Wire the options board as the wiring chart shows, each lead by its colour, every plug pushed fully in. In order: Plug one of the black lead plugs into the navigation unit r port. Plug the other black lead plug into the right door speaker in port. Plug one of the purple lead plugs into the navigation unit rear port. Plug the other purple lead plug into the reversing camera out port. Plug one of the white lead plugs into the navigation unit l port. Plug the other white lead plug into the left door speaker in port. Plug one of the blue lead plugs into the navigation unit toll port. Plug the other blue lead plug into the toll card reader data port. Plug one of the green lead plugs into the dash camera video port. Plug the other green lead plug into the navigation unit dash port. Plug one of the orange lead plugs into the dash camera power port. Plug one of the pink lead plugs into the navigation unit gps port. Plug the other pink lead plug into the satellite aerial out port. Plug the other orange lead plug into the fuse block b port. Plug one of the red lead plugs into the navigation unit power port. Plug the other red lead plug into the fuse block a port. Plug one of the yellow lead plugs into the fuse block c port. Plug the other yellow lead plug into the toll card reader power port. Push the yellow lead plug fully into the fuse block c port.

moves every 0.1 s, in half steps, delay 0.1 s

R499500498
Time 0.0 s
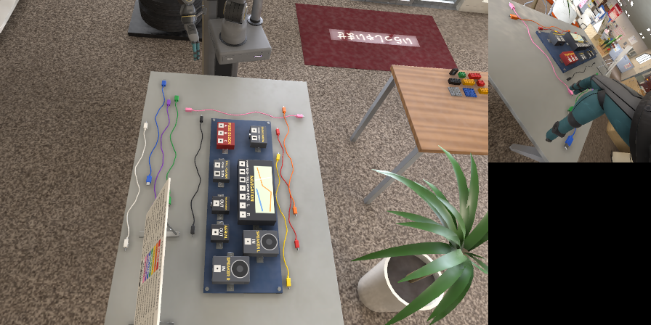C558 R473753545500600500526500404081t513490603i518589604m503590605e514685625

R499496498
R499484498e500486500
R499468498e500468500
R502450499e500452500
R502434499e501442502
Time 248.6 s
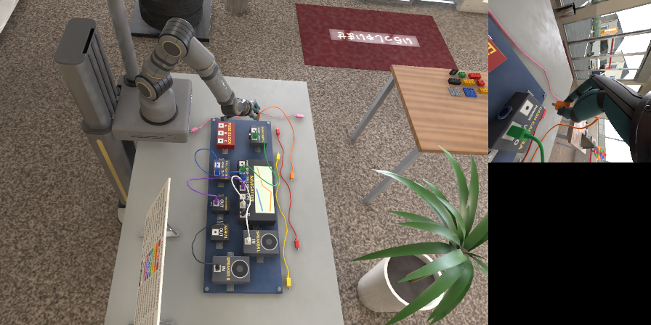C558 R543764465558581492519496598003t514528605i513548606m506538552e471660447

R495548489495496498500t499513496i503486495
R498528496i501485494
Rt503512496
Rt505513496
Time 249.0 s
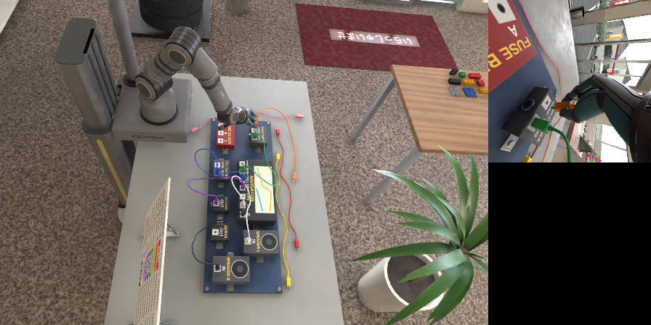C558 R542771462561579491516500599003t510528604i516548606m506538552e475664443

hold
hold
hold
hold
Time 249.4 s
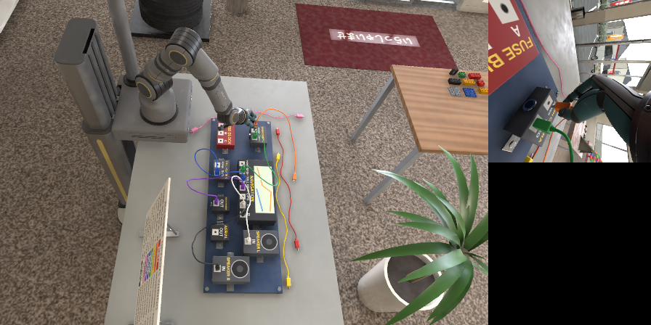C558 R542772462561579491515500599004t512527605i514548606m506538552e476664443

hold
R500502500505500496500
R499502498511500491500
R499502498518500486500
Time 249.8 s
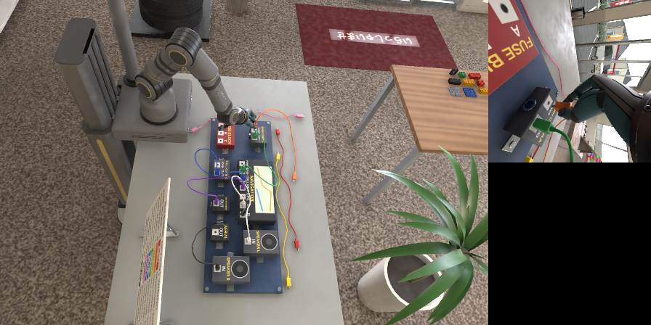C558 R542772462561579491515500599004t512527605i514548606m506538552e476664443

R498502496523500483500
R498504496524500481500t504514496i502487495
R497504497524500481500
R497504497521502484500
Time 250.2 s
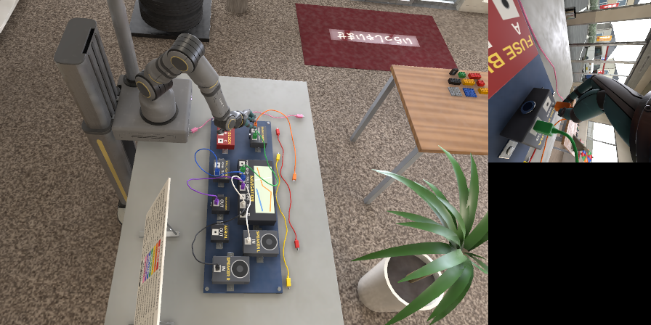C558 R542772462566575497515490598004t512527605i514548606m506538552e478667439

R499502498516502486500
R499502498511500491500
hold
hold
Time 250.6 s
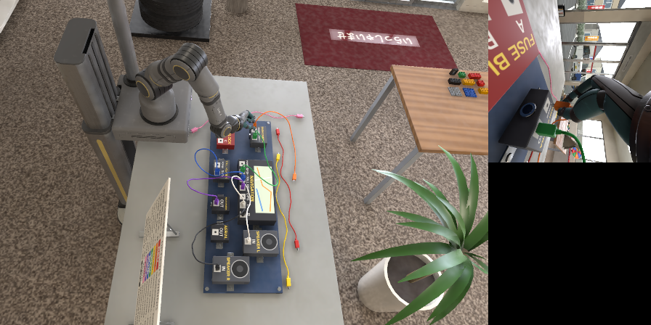C558 R542772462572569505514478597004t514527605i515548606m506538552e480670435

hold
hold
hold
R503498501494500507500
R503498503490500511500
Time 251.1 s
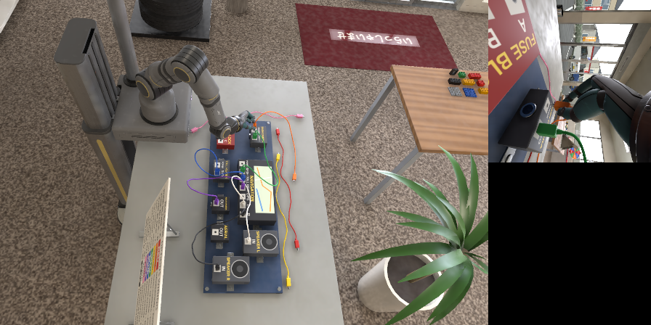C558 R542773462573568506513477596004t514527605i515548606m506538552e480671434

R503496503481500517500
R505496502478500520500
R505496502479500518500
R505496502483502516500
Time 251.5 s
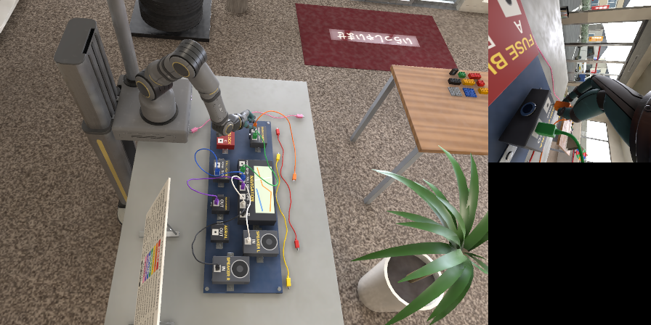C558 R542772462568573501515485598004t514527605i515548606m506538552e479668437

hold
R503498501492500506500
hold
R500500500498500501500
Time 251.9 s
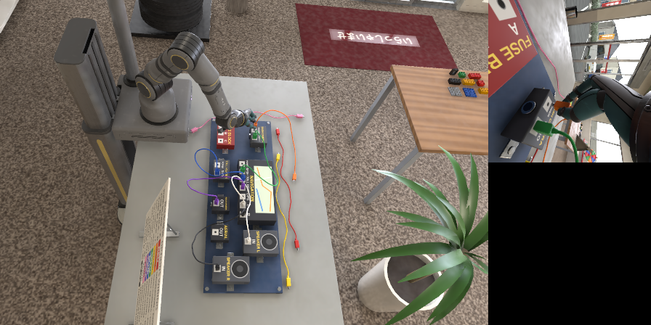C558 R542772462563577495516493598004t514527605i515548606m506538552e477665441

hold
Rt503514495
hold
hold
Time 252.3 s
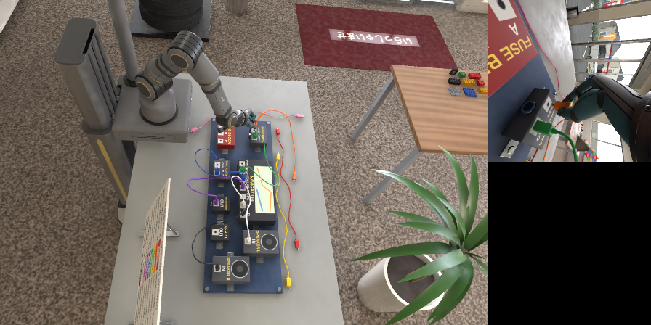C558 R542772462563577495516494599004t514527605i515548606m506538552e477665441

hold
hold
R500502500
hold
